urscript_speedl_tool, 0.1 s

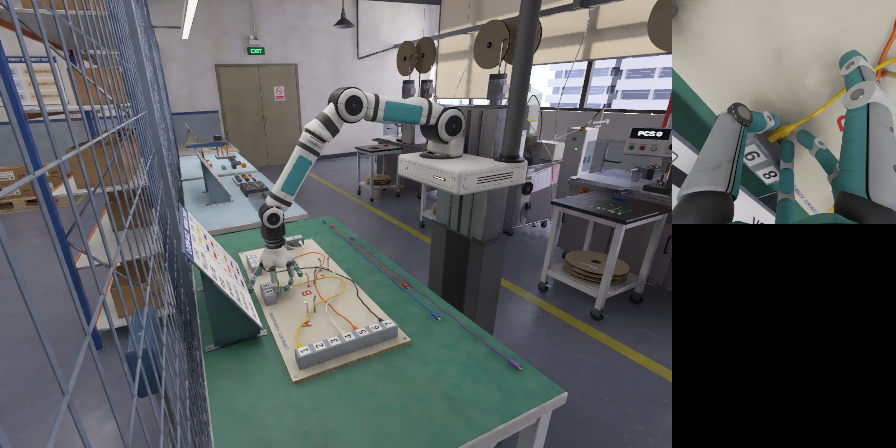R -212 604 1019, 0 100 0, 52 0 -85, 27, tips 0 -21 144, 93 -30 143, 16 18 145, -7 18 142, -90 -30 145. Base. Camera 1443, -1 36 93, 100 4 0

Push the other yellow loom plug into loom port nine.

speedl(in_tool([0.000, 0.000, 0.000, 0.00, 0.00, 0.00]), a=5)
rq_move(207)
set_thumb([0.000, 0.000, 0.000])
set_index([0.000, 0.000, 0.000])
set_middle([0.000, 0.000, 0.000])
set_ring([-0.024, 0.008, 0.007])
set_little([0.000, 0.000, 0.000])
set_base([0.000, 0.000, 0.00])
